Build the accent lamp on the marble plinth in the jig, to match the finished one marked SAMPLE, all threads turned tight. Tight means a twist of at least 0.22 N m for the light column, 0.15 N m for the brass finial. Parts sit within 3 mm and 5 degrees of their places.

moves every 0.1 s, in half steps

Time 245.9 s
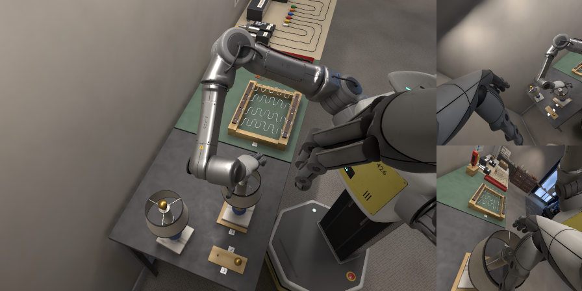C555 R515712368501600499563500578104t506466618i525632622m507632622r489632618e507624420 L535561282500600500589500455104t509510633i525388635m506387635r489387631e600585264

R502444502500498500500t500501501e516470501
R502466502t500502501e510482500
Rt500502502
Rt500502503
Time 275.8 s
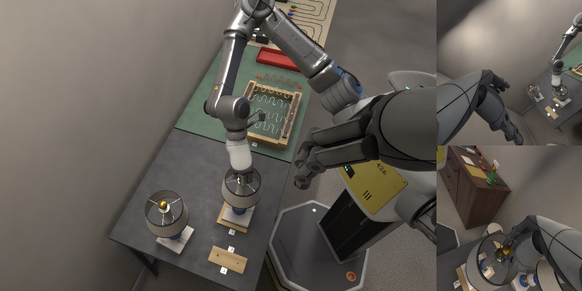C555 R515705366500600503516502401020t515532634i526568635m507568635r489546560e525620466 L535561283500600500589500455104t509510633i525388635m506387635r489387631e600585264

R504496499500496502500t500500499i500501500m500501500
Rt500499500
R504498499500478500500i500501500m500501500
R504500499500438500500i500502500m500501500
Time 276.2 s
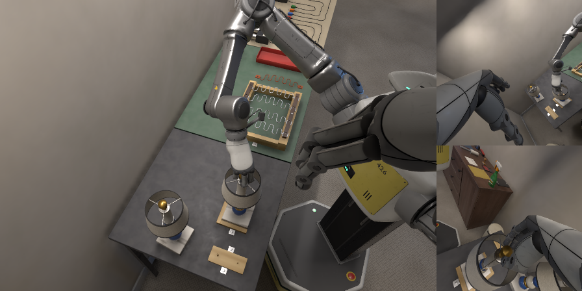C555 R515705366499600503523503403024t515529634i526569635m507569635r489546560e524621465 L535561282500600500589500455104t509510633i525388635m506387635r489387631e600585264

R502500500502408500500t500497500i500505500m500504500
R500500500500396500500t499495500i500506500m500506500r500498505
R502500500500394498500t499496500r500497507
R504500499502392498500t500499500r500497507
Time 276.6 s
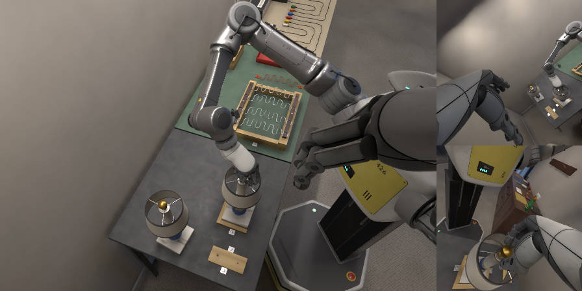C555 R515705366498600501581502442034t514525634i526575636m507575635r489544565e513630456 L534561283500600499589500455104t509510633i525388635m506387635r489387631e600585264

R504498499502394500500r500499506e455510407
R504500499502394502500
R504500499502394502500
R502500500502394502500e478498409
